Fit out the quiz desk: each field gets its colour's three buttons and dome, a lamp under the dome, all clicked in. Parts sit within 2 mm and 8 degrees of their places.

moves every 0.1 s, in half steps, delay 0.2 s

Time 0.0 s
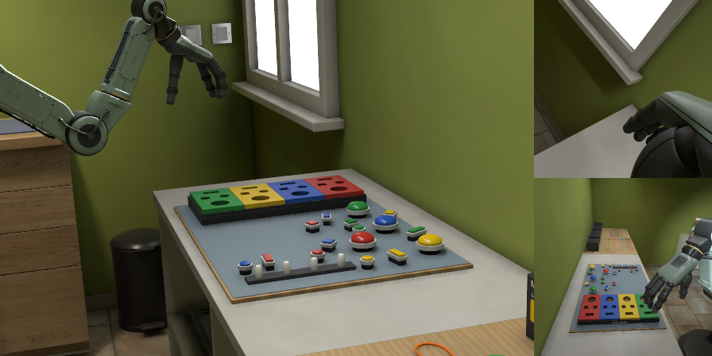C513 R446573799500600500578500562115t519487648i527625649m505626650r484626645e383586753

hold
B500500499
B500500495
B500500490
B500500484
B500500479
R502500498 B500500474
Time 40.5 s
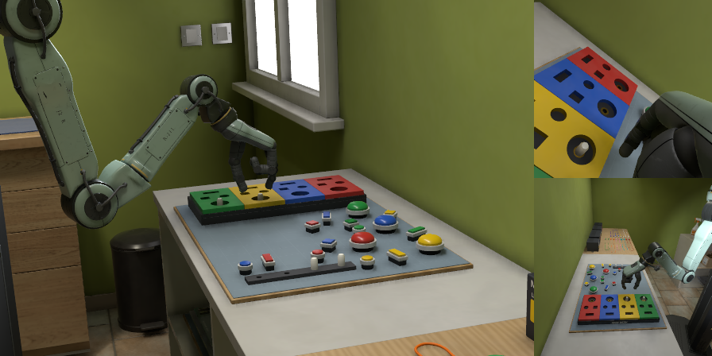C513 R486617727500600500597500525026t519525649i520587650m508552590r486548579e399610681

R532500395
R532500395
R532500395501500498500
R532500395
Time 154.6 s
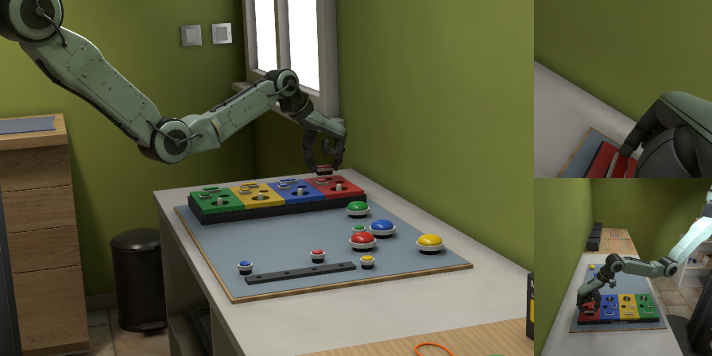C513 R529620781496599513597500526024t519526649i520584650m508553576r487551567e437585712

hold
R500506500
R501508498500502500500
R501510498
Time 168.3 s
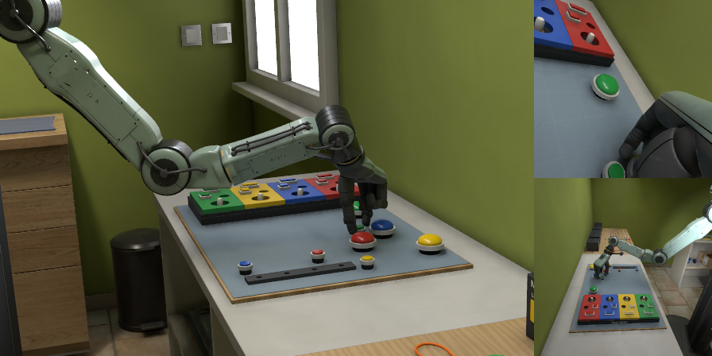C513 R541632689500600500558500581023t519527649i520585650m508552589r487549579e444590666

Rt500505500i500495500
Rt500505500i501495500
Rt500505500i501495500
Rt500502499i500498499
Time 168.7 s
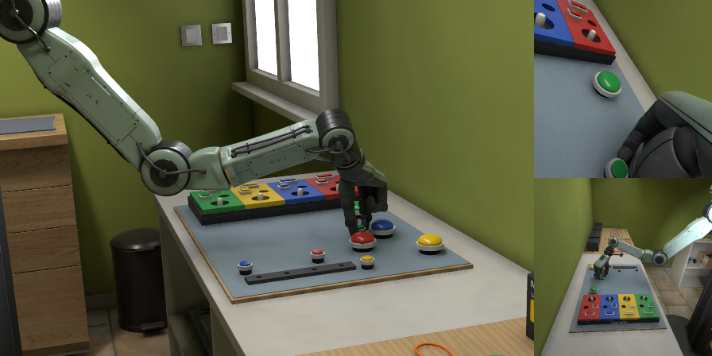C513 R541633689500600500558500581014t520533649i520580650m508552589r487549579e443591666

Rt500506498i500494498m500501498r500500499
R500498500t501511497i501489497m500500496r500500496
R499486502t501513497i502488497
R495470503m500500496r500500496
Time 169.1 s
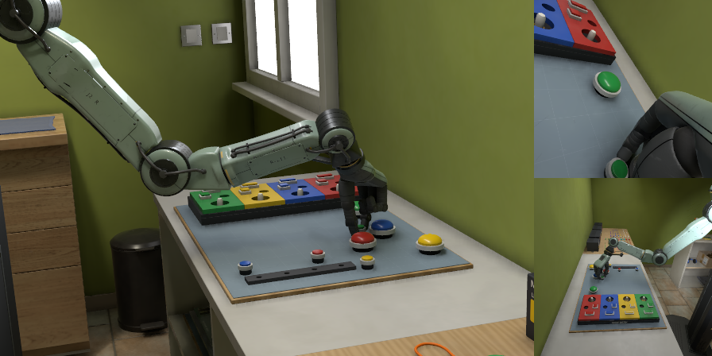C513 R541633689500600500558500581012t520535649i520578650m508553588r487549579e443591666

R482452514m500500496r500500497
R465440528m500500496r500500497
R445446547500498500500m500500496r500501497
R429462559
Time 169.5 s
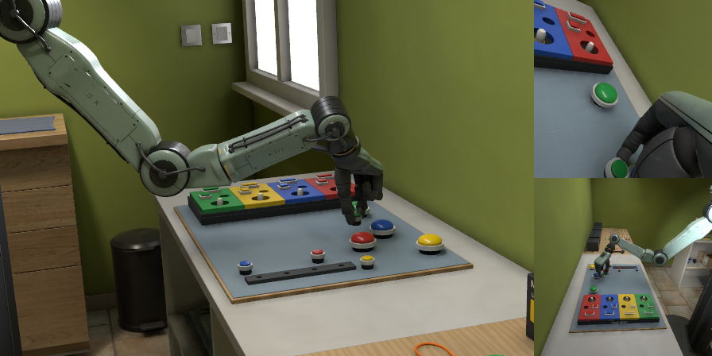C513 R538625692500600500558500581011t520535649i521578650m508552583r487549574e443591667

R421480567500498500500m500500496r500501497
R417492568499496502500
R417498568501496502500m500501497r500501497
R416500570501496502500
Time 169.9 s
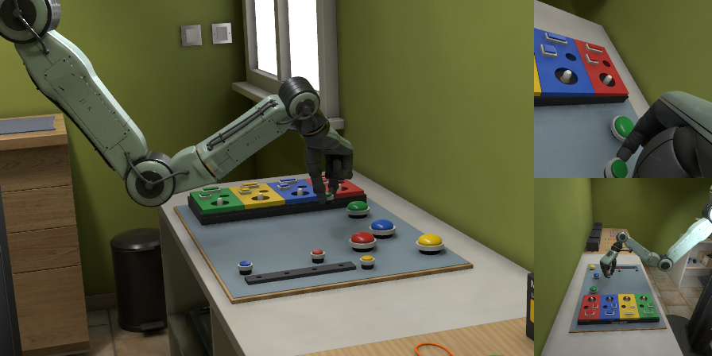C513 R523617705501600500557500582011t520535649i521578650m508553578r487550570e434597672

R416502570
R416502570501496502500
R418502569
R418500569500496500500
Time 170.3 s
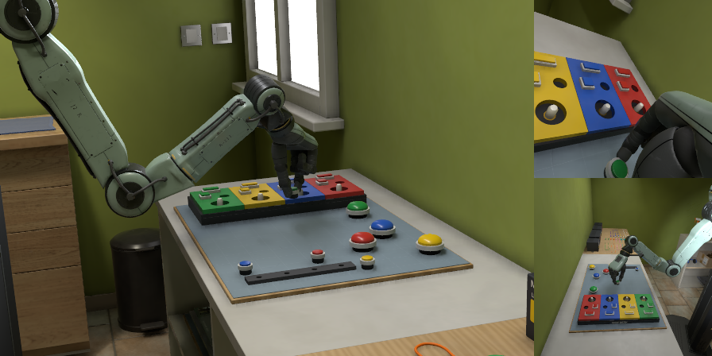C513 R504617720501600500555500584012t520535649i521578650m508554576r487551568e421604677

R419500567500496500500
R418500569501496502500
R418500569501496502500
R419502567
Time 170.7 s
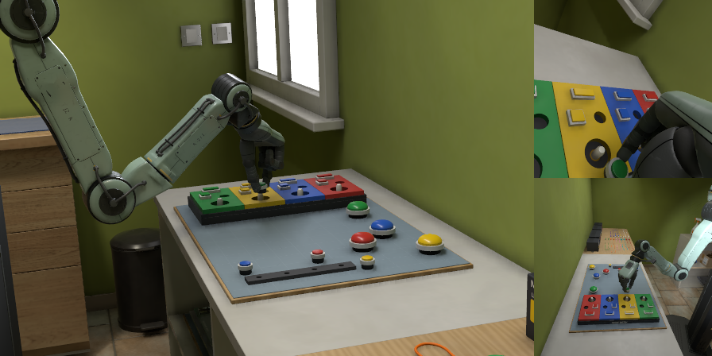C513 R486617735501600500553500585012t520535649i521578650m508554576r487551568e409608680

R427504559
R441508548
R462512531
R481516515
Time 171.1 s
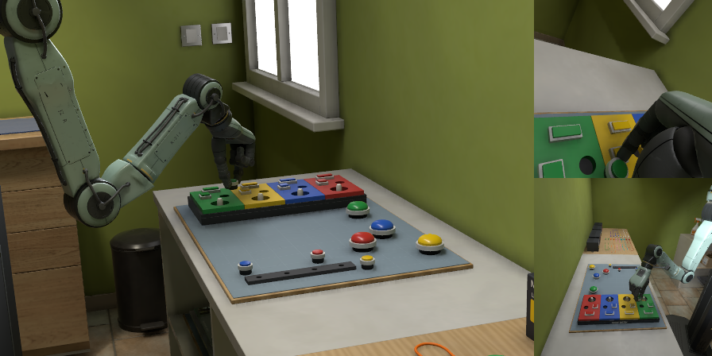C513 R470618749501600500551500586012t520535649i521578650m508554576r487551568e400610682

R494510507
hold
Rt502512497r500501500
hold
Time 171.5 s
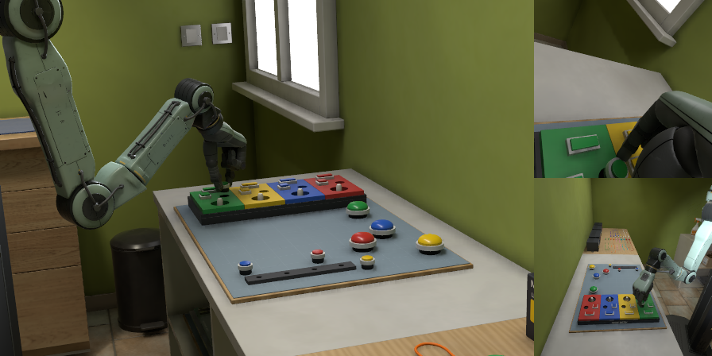C513 R466620752500600500551500586012t520535649i521578650m508554576r487551568e396611682

R500500500
R501504498
R499508498
R499510498
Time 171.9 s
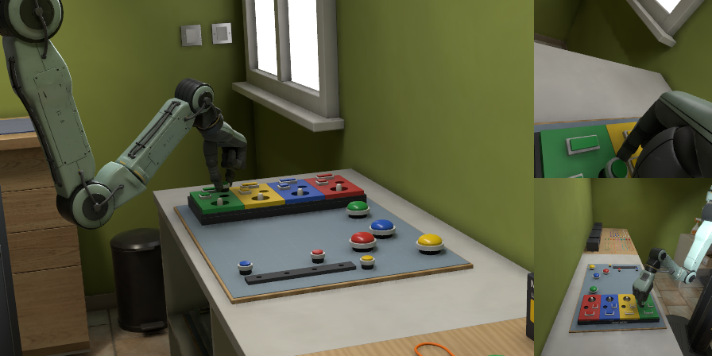C513 R466620752500600500551500586012t520535649i521578650m508554576r487552568e396611682

R498512499
R500510500
R500508500
R500506500
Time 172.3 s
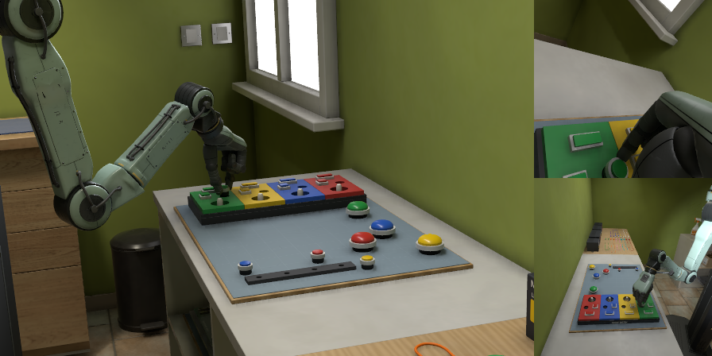C513 R465623752500600500551500586012t520535649i521578650m508554576r487552568e395611681

R500506500
hold
hold
hold
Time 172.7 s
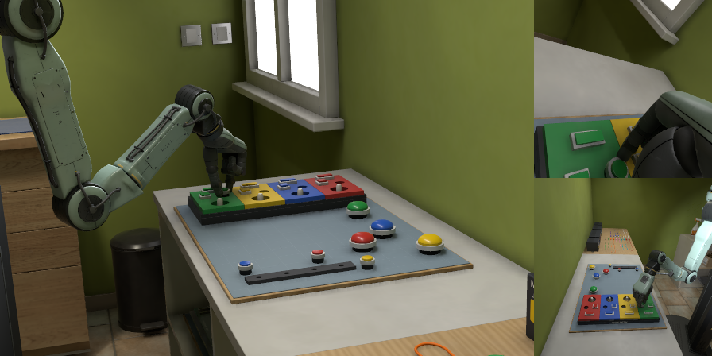C513 R466624752500600500551500586012t520535649i521578650m508554576r487552568e394611680

R500500500t501506499i501494499
Rt500501500i500499500
R500502500t500499500i500501500
hold
Rt500499500i500501500
Rt500499500
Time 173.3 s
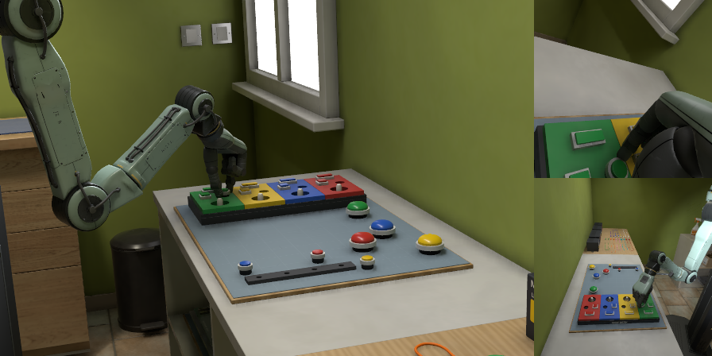C513 R466624752500600500551500586014t520534649i521579650m508554576r487552568e394611680

Rt500495500i499505500m500500501r500500501
Rt500494500i499506500m500499506r500498505
Rt500496500i499504500m500500507r500497508
Ri500501500m500500507r500497508
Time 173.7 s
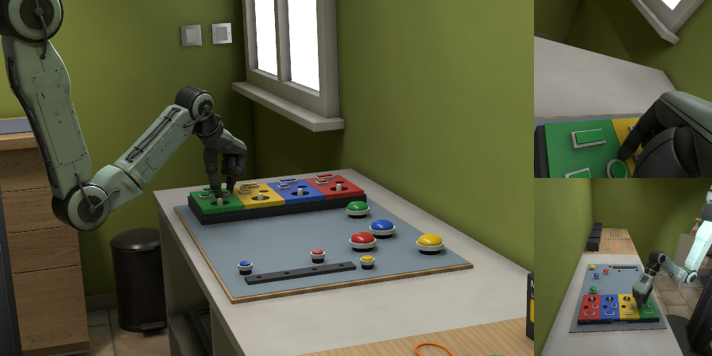C513 R466624752500600500551500586019t520530649i520583650m508553577r487551568e394611680

R500498500i500499500m500500503r500499506
R500488500m500500503r500500504
R499478498m500500503
R494478486
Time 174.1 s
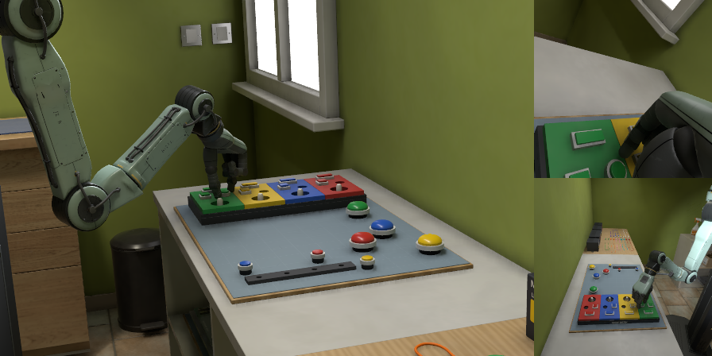C513 R466624752500600500551500586022t520528649i520585650m508553584r487548578e394611680

R486484475m500500503
R483492470
R485498471m500500502
R490508483
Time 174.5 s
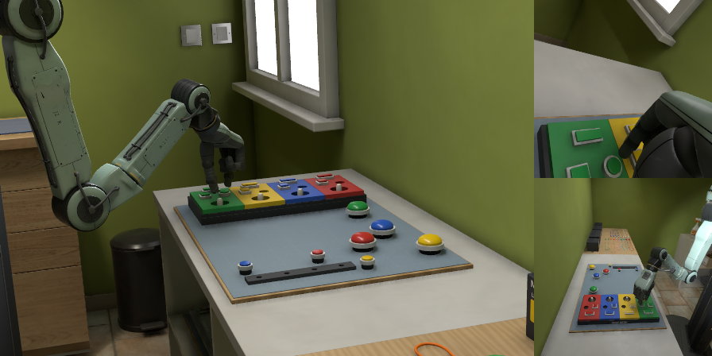C513 R464620748501600500551499586022t520528649i520585650m508552588r487548579e394611680

R497514495
R502522501
R502528501
R502536499
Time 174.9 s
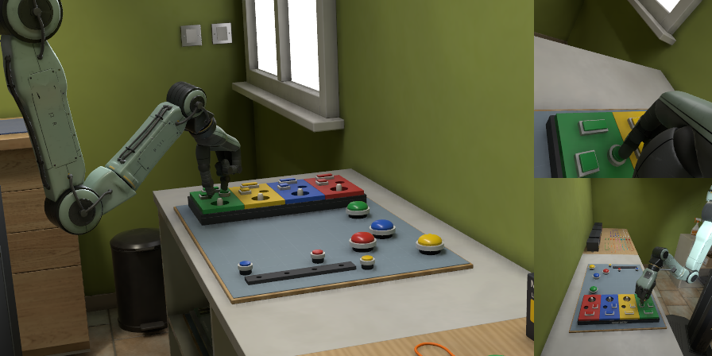C513 R462621745501600501551499586022t520528649i520584650m508552589r487548579e391612677

R502542499i499503501
R501542496493500504500
R499538496i499506502
R499524496
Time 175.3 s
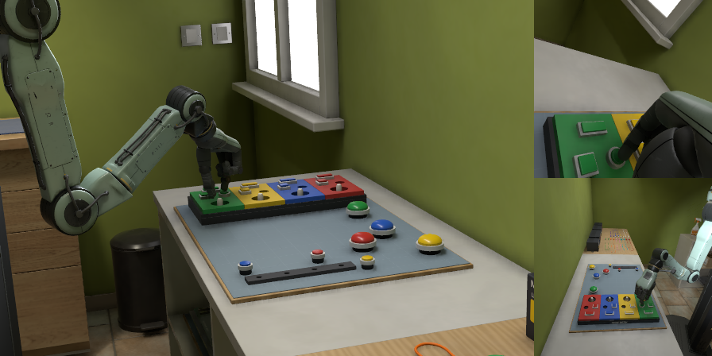C513 R463622746503600504551495586020t520528649i520580648m508552589r487548579e390612676

R497508495i499507503
R499496496i499507502
R499488498
R500488500i499503500
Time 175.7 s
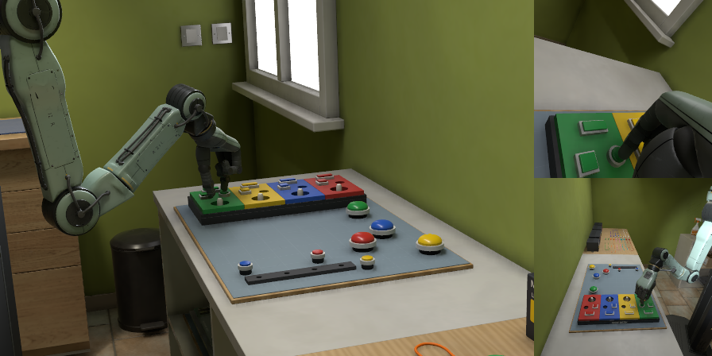C513 R462621745501600502551498586022t520528649i520584650m508552589r487548579e390612676

Ri500498500
R500498500i500496499
hold
R501498498t500499500i500499499
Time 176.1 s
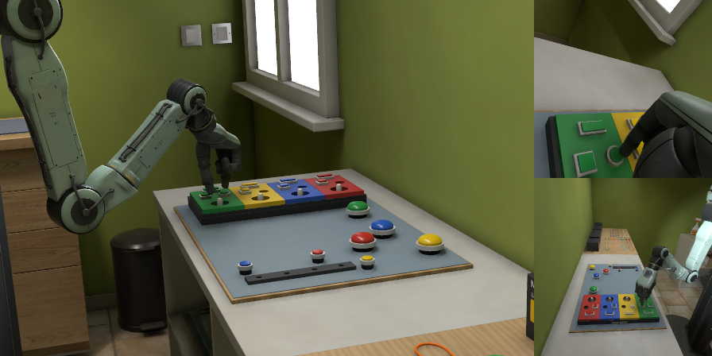C513 R462620745500600500551500586023t520528649i519587651m508553589r487548579e392612678

R507490491t500496500i500504500
R514484481t500492500i500507500
R533486457t500490500i500510500
R550492433
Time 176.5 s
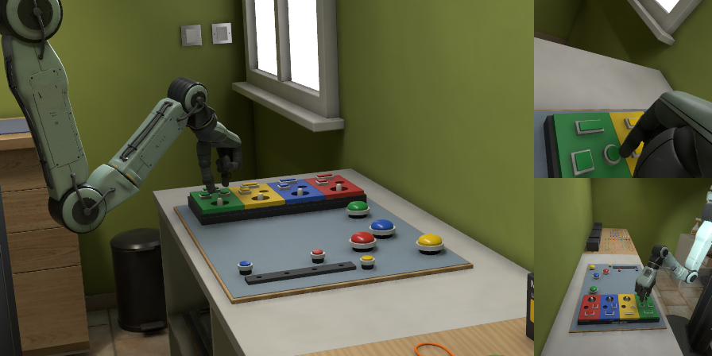C513 R463618744500600500551500586026t520525649i520587650m508553589r487548579e393612678

R558496419500502500500
R562498413500504500500
R565500410
R565502410498504501500
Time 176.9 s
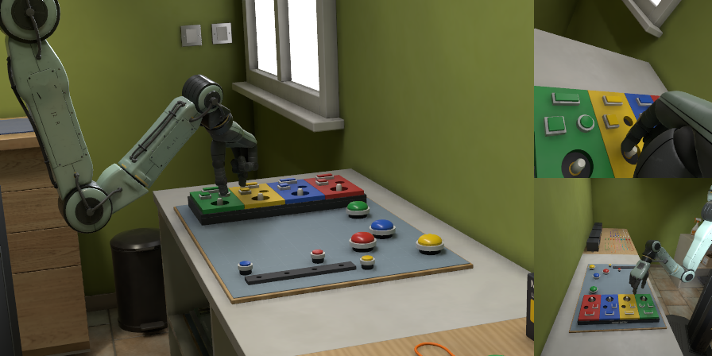C513 R474617729500600500552499586039t520517649i520596650m508553589r487548579e397611677

R566500413498506499500
R564500412498506499500
R564500412498506499500
R564500412500506500500
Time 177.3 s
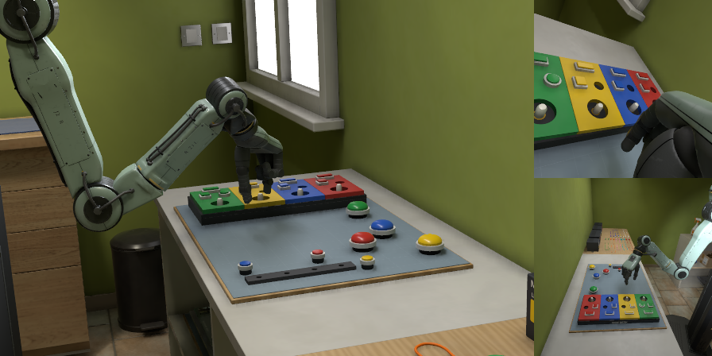C513 R488617709500600500555500584039t520517649i520596650m508553589r487548579e405609673

R564500412500506500500
R564500412498506499500
R564500414498506499500
R564500414498506499500
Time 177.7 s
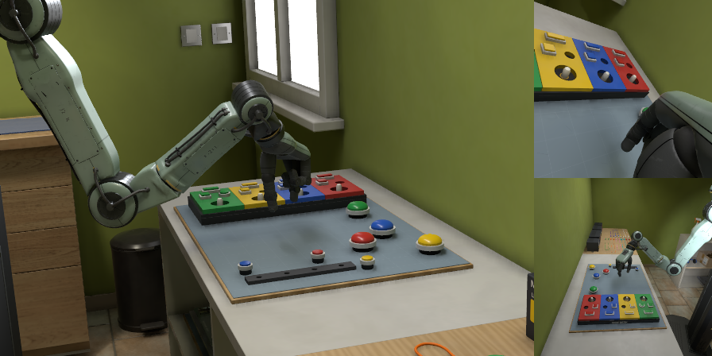C513 R503617689499600501558500581039t520517649i520596650m508553589r487548579e416606668

R564500412498506499500
R564500412498506499500
R564500412499506498500
R564498412499506498500
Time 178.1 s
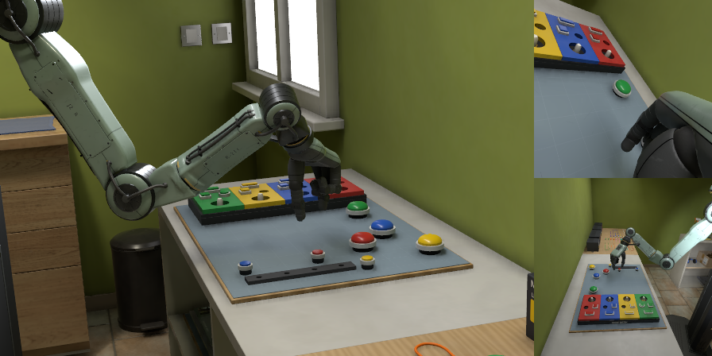C513 R517617670499600501561500579039t520517649i520596650m508553589r487548579e427601660

R564500412
R564504414498504499500
R556516426
R545526442
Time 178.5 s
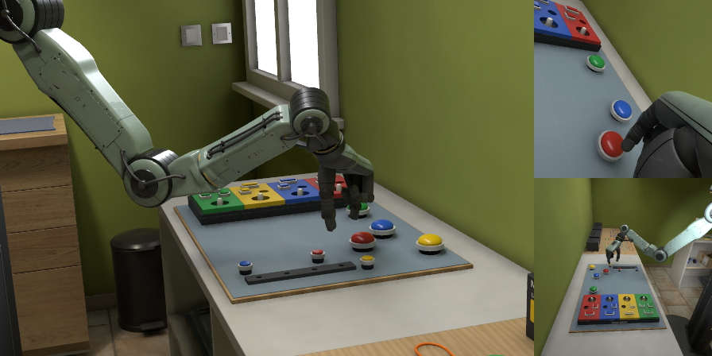C513 R531617650499600501564500577039t520517649i520596650m508553589r487548579e439592650

R526528466
R510524486
R502514499
R501504502499500498500
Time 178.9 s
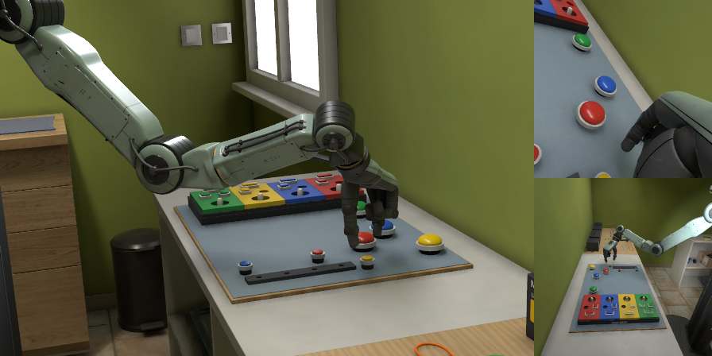C513 R539622639499600501565500576039t520517649i520596650m508553589r487548579e446584643

hold
hold
R500510500t500504500i500498500
R500518500t500508500i500495500
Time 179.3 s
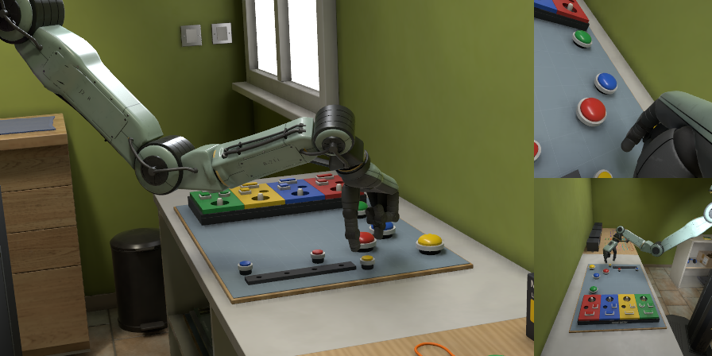C513 R539623639500600500565500576039t520517649i520596650m508553589r487548579e446584644

R500526500t500507500
R501530498i500495500
R500528500t500504500i500495500
R500524500i500495500
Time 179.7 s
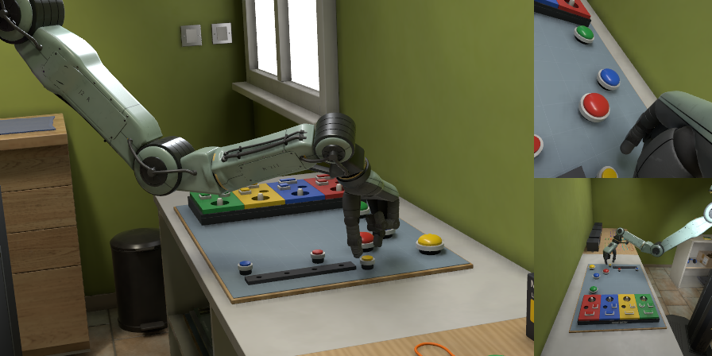C513 R539628639500600500565500576030t520524649i520591650m508553589r487548579e445585644

R500518500t500504500i500495500
R500512500t500504500i500495500
R500506500t500505500i500495500
Rt500505500i500495500
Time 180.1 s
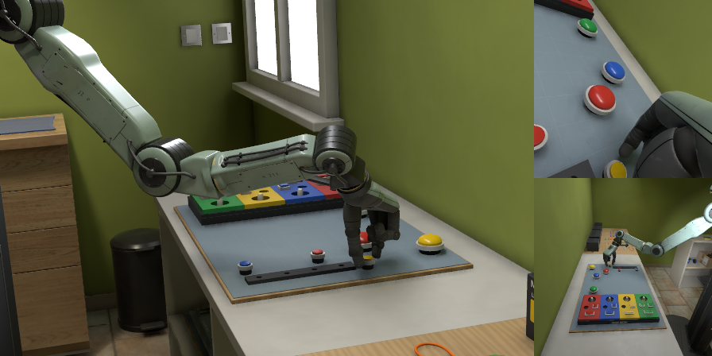C513 R540632639500600500565500576022t520528649i520585650m508553589r487548579e445585644

Rt500505500i501495500
Rt500505500i501495500
Rt500505500i501495500
Rt500503499i500497499
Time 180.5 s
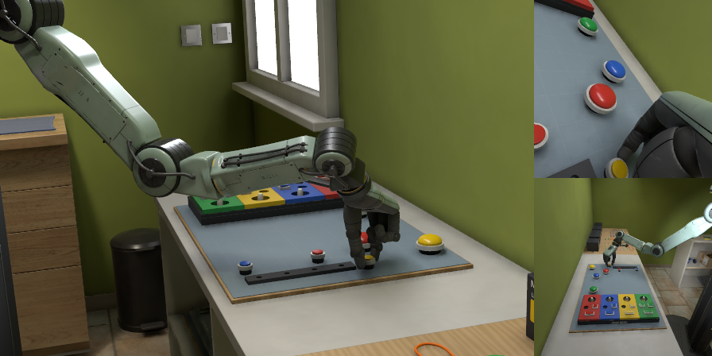C513 R540633639500600500565500576014t520533649i521580650m508553589r487548579e445585644

Rt501508498i501492498m500500497r500500498
Rt501513496i501488496m500500496r500500496
R500498500m500500496
R499488502t501513497i502487497m500500496r500500496
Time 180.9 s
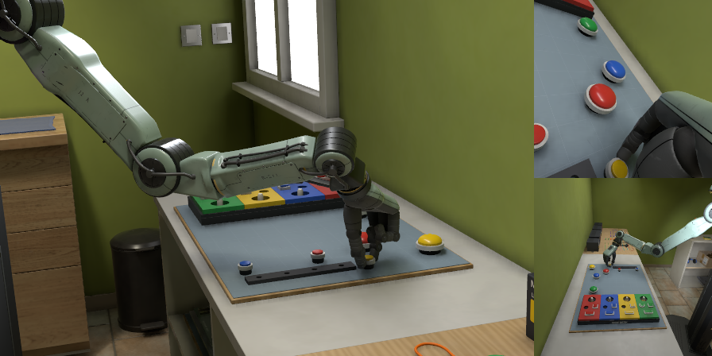C513 R540633639500600500565500576012t520535649i521578650m508553587r487548578e445585644

R499472504m500500496r500500497
R493452519m500500496r500500497
R483440539m500500496r500501497
R474446563
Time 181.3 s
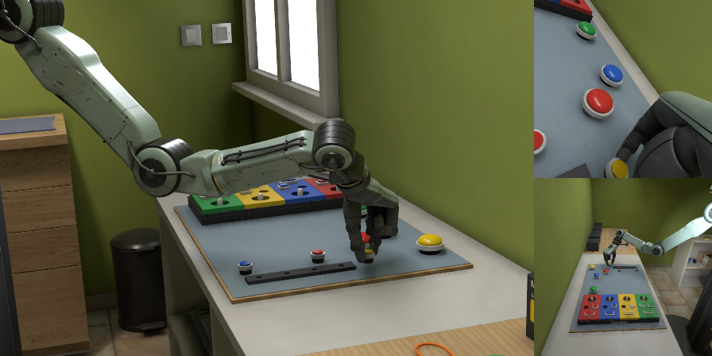C513 R539629640500600500565500576011t519535649i521578650m508553582r487548573e445585644

R466460584500498500500m500500497r500501497
R461478595500496500500
R460492597502496501500m500501497r500501498
R460498597501496502500
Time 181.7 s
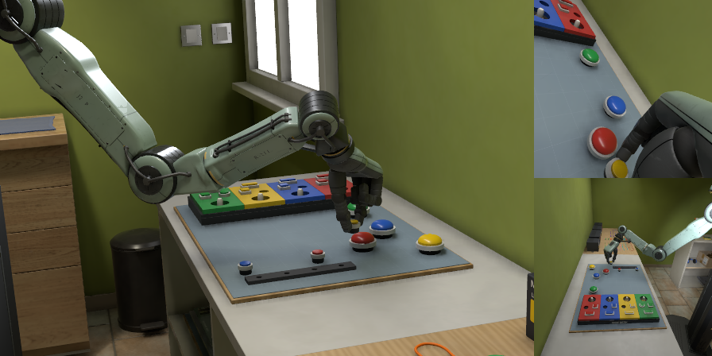C513 R533618655501600499564500577011t519535649i521578650m508553578r487550570e441590650

R458500596501494502500t502513496r500502499
R458500596502494501500
R460500597502494501500
R460500597500494500500
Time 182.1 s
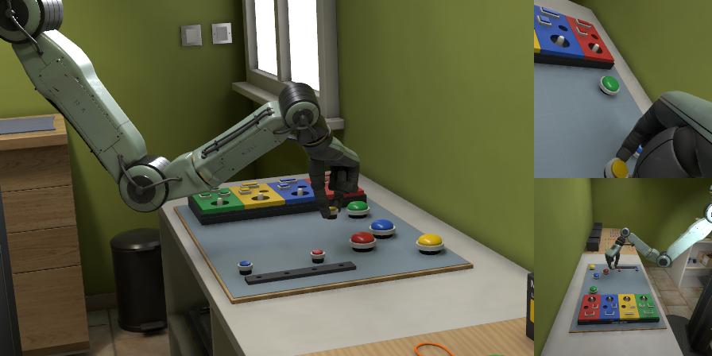C513 R524617676500600500561500579012t519535649i521578650m508554576r487551568e434597660

R460502597500494500500
R461502595502494501500
R461500595502494501500
R458500596502494501500
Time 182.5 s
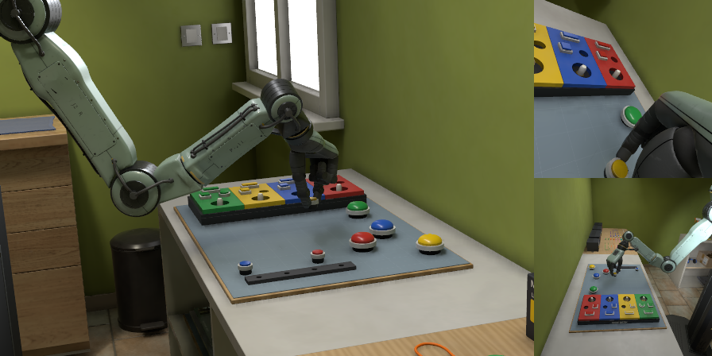C513 R515617698501600499558500581012t519535648i521578650m508554575r487552568e427601669

R458498596
R460500597502496501500
R461500595500494500500
R459500594500494500500
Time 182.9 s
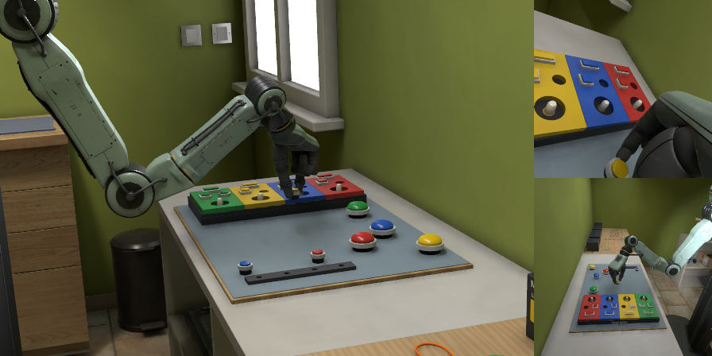C513 R506617719501600500555500583012t519535648i521578650m508554575r487552568e421604677

R461500595502496501500
R460500597502496501500
R461500593
R467504582
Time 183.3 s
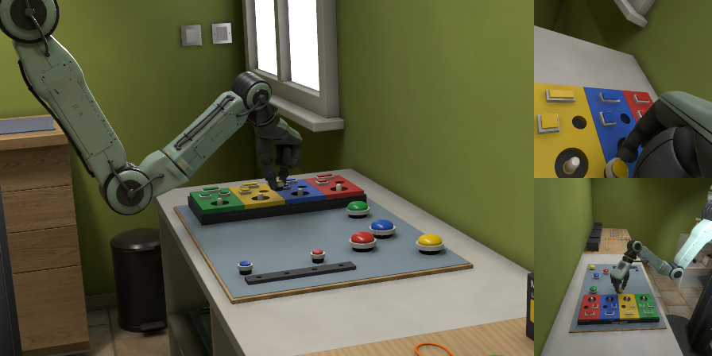C513 R497618740500600499552500585012t519535648i521578650m508554575r487552568e418604684

R471508567
R480512542
R490514522
R496510507
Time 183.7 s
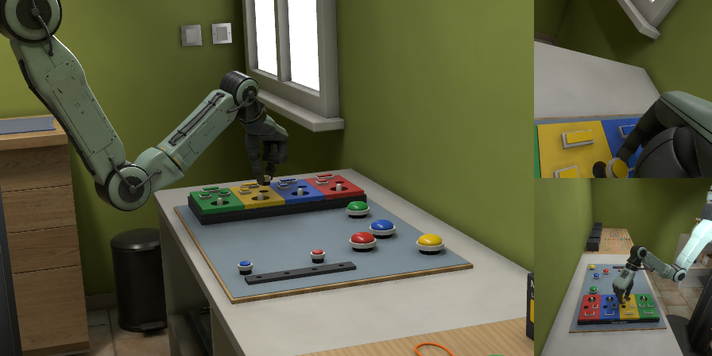C513 R490619757500600499551500586012t520535648i521578650m508554575r487552568e415604690

hold
hold
hold
R501504498t503513497
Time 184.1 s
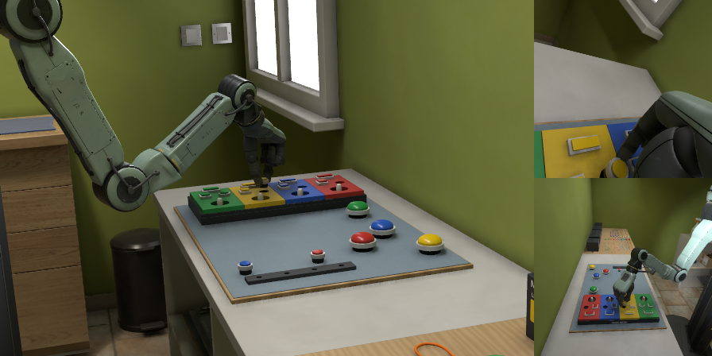C513 R490621759500600500551500586012t520535648i521578650m508554575r487552568e414605691

R501508496
R501510498
R500510500
R500508500
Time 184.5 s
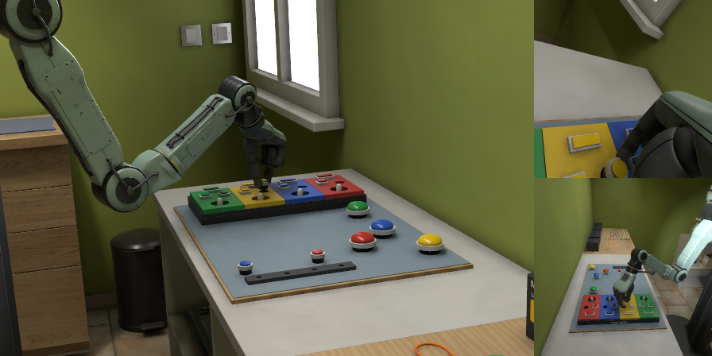C513 R490622758500600500551500586012t521535649i521578650m508554575r487552568e414605690

R500508500
R500506500
R500506500
hold
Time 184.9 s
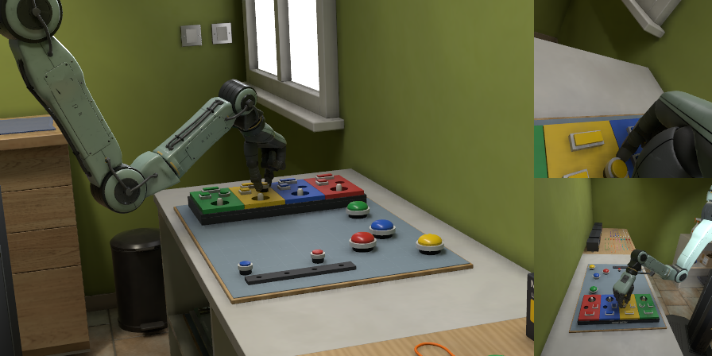C513 R490624758500600500551500586012t521535649i521578650m508554575r487552568e413605690

hold
hold
Rt501506499i501493499
R500502500t500501500i500499500
Rt500499500i500501500
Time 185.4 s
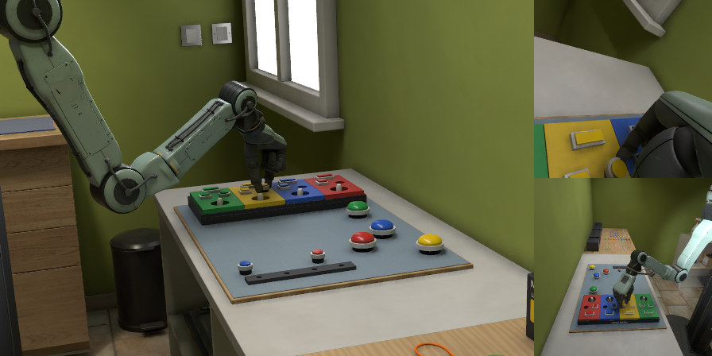C513 R490624758500600500551500586012t521535649i521578650m508554575r487552568e413605690

hold
Rt500500499i500501500
Rt500499500i500501500
Rt500495500i499505500m500500501r500500501
